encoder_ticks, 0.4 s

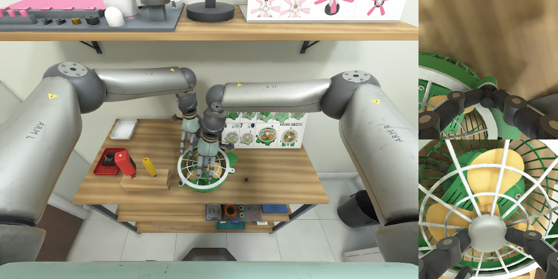R joints 92 14 -104 93 -68 5 -11, 492 22 121, -4 16 -99, -100 -2 4, 32, tips 0 -26 144, 23 78 145, 0 24 145, -23 77 145. L joints 96 10 -116 67 -66 20 -58, 612 60 114, -5 -10 -99, 89 -45 0, 8, tips 0 13 144, 23 -89 139, 0 -13 145, -23 -89 139. Torso joints 774. Base. Head 0 50. Camera 128 -1 696, 64 0 -77, 0 -100 0
3096,2203,863,3108,1280,2111,1925,32,0,-26,144,23,78,145,0,24,145,-23,77,145,3136,2165,732,2805,1301,2278,1387,8,0,13,144,23,-89,139,0,-13,145,-23,-89,139,774,0,0,2048,2049,2618

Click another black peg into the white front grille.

3087,2200,854,3105,1287,2098,1922,17,0,6,129,23,79,145,0,-24,119,-23,78,144,3139,2167,734,2810,1298,2279,1388,0,0,-6,135,23,-88,140,0,19,129,-23,-85,141,773,0,0,2048,2049,2617
